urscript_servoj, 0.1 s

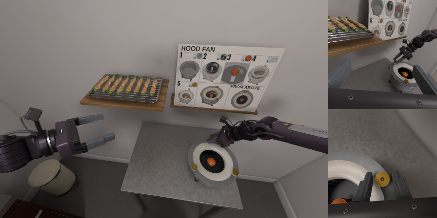R joints 92 65 -125 96 -25 11 -112, 531 -261 161, 34 46 -82, 82 -58 1, 34. L joints -19 34 45 141 -72 18 -110, 393 194 447, 56 -79 -22, -79 -60 14, 110. Torso joints 920. Base. Head 0 44. Camera 136 0 775, 72 0 -70, 0 -100 0
servoj([1.5979, 1.1338, -2.1735, 1.6795, -0.4284, 0.1908, -1.9633]) # right
rq_move(176) # right
servoj([-0.3324, 0.5984, 0.7885, 2.4578, -1.2481, 0.3130, -1.9274]) # left
rq_move(0) # left
set_torso([0.920])
set_base([0.000, 0.000, 0.0000])
set_head([0.0047, 0.7681])

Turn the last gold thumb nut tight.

servoj([1.5966, 1.0601, -2.1678, 1.5475, -0.5062, 0.4052, -2.1890]) # right
servoj([-0.3338, 0.5972, 0.7876, 2.4565, -1.2480, 0.3129, -1.9305]) # left
set_base([0.000, 0.000, 0.0001])
